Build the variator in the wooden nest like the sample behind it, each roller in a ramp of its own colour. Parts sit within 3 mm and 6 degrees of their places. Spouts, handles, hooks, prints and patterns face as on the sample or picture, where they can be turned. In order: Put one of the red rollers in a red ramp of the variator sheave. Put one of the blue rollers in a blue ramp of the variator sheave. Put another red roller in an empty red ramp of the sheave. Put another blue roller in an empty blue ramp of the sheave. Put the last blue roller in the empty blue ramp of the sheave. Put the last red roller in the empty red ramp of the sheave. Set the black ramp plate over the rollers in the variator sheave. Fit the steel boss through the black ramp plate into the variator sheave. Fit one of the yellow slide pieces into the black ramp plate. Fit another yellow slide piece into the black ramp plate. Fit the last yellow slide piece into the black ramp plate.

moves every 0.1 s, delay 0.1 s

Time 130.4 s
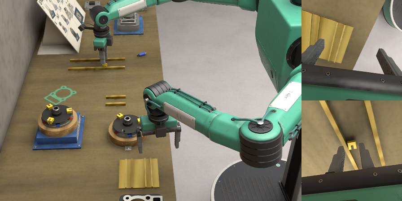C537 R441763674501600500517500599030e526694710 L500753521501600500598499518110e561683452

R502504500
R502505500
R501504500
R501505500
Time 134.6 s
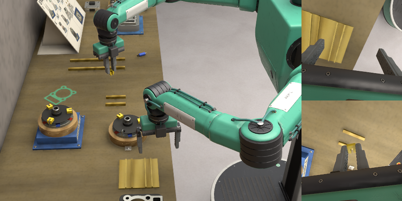C537 R455739611501600501587499549017e513684681 L500753520501600500598499518110e561684452

R515498438500525500500e492500451
R515499439500525501500e494499449
R514499439500526501500e497499447
R514499438499526500500
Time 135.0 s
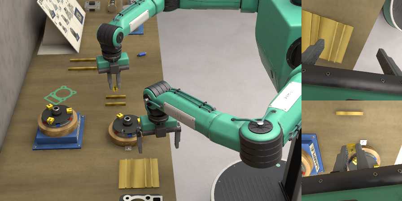C537 R461739583501600501599499513017e511684659 L500753520501600500598499518110e561684452

R514500438499525500500
R515504442500524500500
R513514452500520501500
R509523465500515501500
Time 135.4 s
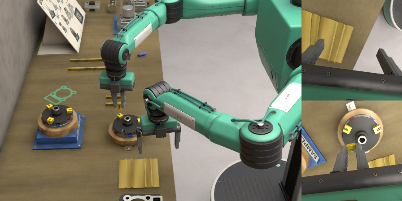C537 R467741557501600500597499476017e513687636 L500753520501600500598499518110e561684452

R505524482500508500500
R502517494499503500500
R501509501499501501500
R501502502
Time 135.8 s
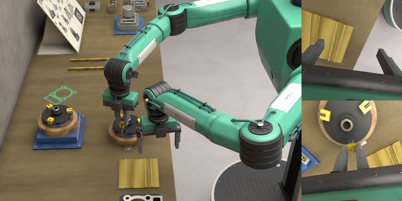C537 R468750549501600500594499466017e515691631 L500753520501600500598499518110e561684452

hold
hold
hold
Re502506497
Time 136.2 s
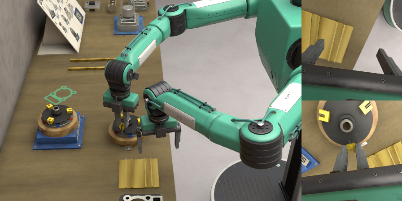C537 R468750549500600500594500466017e514691631 L500753520501600500598499518110e561684452

R501498503
Re501507497
hold
hold
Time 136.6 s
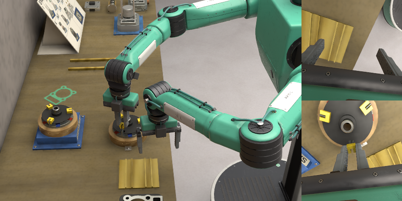C537 R468750550500600500594500466017e515694631 L500753520501600500598499518110e561683452

hold
hold
R502501501
R502503502500499500500
R501504502
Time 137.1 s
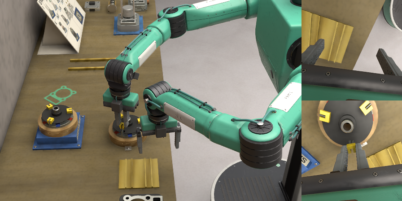C537 R468751550500600500594500466017e515694631 L500753520501600500598499518110e561683452

R501503501
R501504500
R501504500
R501504500
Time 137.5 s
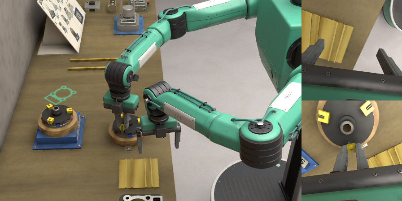C537 R468753550501600500594500467017e515695630 L500753520501600500598499518110e561683452

R501505500
R501505501
R501504501
R501506501
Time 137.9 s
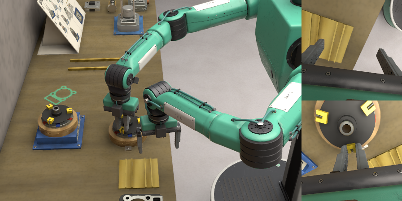C537 R468755549500600500594500467017e515696630 L500753520501600500598499518110e561683452

R501509501
R500500501
R501499501
R501500501
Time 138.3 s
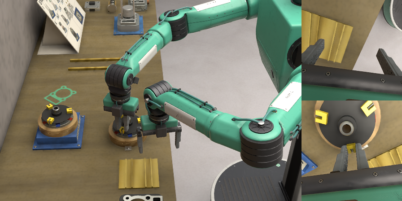C537 R468755549501600500594500467017e515696630 L500753520501600500598499518110e561684452

hold
hold
hold
R501498501500500500490
